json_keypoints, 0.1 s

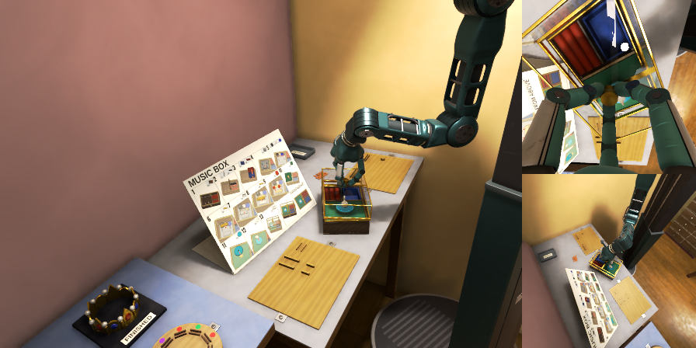R 291 236 126, 6 1 -100, -98 16 -6, 15, tips 0 -16 151, 14 8 151, -13 7 151. Base. Camera -433 956 734, 76 -44 -48, -54 -83 -10
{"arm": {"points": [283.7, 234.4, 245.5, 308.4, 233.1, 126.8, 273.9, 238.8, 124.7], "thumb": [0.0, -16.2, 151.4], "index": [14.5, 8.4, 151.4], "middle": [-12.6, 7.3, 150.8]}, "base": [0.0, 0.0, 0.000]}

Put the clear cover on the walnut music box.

{"arm": {"points": [283.4, 235.5, 242.4, 301.2, 234.1, 123.3, 281.2, 237.6, 122.0], "thumb": [0.0, -4.1, 145.4], "index": [0.5, -4.7, 141.5], "middle": [1.4, -4.7, 140.8]}, "base": [-0.1, 0.0, 0.000]}
